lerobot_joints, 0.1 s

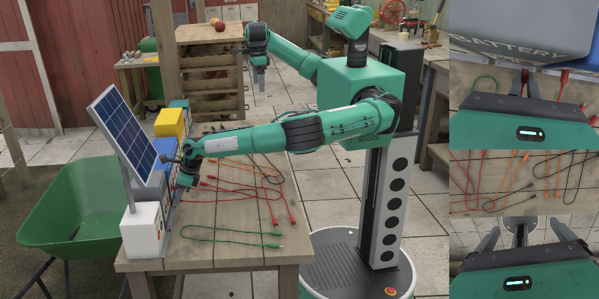R joints 123 40 -87 120 -56 98 -97, 403 -132 1171, 0 0 -100, 0 -100 0, 110. L joints 102 35 -117 81 86 -52 42, 774 234 907, 42 -5 -91, -13 -99 -1, 13. Torso joints 584. Base. Camera 687 1338 1610, -7 -90 -44, -99 12 -8
{"right_j1.pos": 123.1, "right_j2.pos": 40.1, "right_j3.pos": -86.9, "right_j4.pos": 119.9, "right_j5.pos": -55.7, "right_j6.pos": 97.8, "right_j7.pos": -97.1, "right_grip.pos": 100, "left_j1.pos": 102.3, "left_j2.pos": 34.7, "left_j3.pos": -117.3, "left_j4.pos": 80.6, "left_j5.pos": 86.0, "left_j6.pos": -52.2, "left_j7.pos": 42.3, "left_grip.pos": 12, "t1.pos": 584.4, "forward.pos": 0.0, "left.pos": 0.0, "turn_left.pos": 0.0}

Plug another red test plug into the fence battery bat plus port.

{"right_j1.pos": 123.1, "right_j2.pos": 40.1, "right_j3.pos": -86.9, "right_j4.pos": 119.8, "right_j5.pos": -55.7, "right_j6.pos": 97.8, "right_j7.pos": -97.2, "right_grip.pos": 100, "left_j1.pos": 101.7, "left_j2.pos": 33.7, "left_j3.pos": -116.7, "left_j4.pos": 78.4, "left_j5.pos": 86.7, "left_j6.pos": -52.3, "left_j7.pos": 40.9, "left_grip.pos": 0, "t1.pos": 584.4, "forward.pos": 0.1, "left.pos": 0.0, "turn_left.pos": 0.0}
